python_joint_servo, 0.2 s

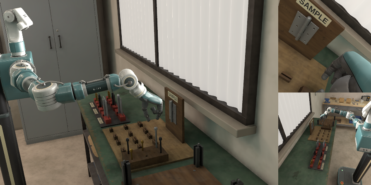R joints 80 75 -72 71 89 -60 -7, 586 -528 961, 0 0 -100, 100 1 0, 13, tips 15 27 125, 15 67 126, 6 43 74, -10 40 66, -22 39 59. Torso joints 633. Base. Camera 187 -1647 1490, 28 90 -33, 95 -31 -6
arm.servo_j([1.404, 1.314, -1.265, 1.233, 1.548, -1.045, -0.115])
arm.gripper.move(0.013)
arm.move_thumb(0.015, 0.027, 0.125)
arm.move_index(0.015, 0.067, 0.126)
arm.move_middle(0.006, 0.043, 0.074)
arm.move_ring(-0.010, 0.040, 0.066)
arm.move_little(-0.022, 0.039, 0.059)
torso.move(0.633)
base.move(0.000, 0.000, 0.000)

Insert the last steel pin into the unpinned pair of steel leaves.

arm.servo_j([1.378, 1.298, -1.257, 1.150, 1.581, -1.022, -0.196])
arm.move_middle(0.007, 0.044, 0.073)
arm.move_little(-0.021, 0.039, 0.060)
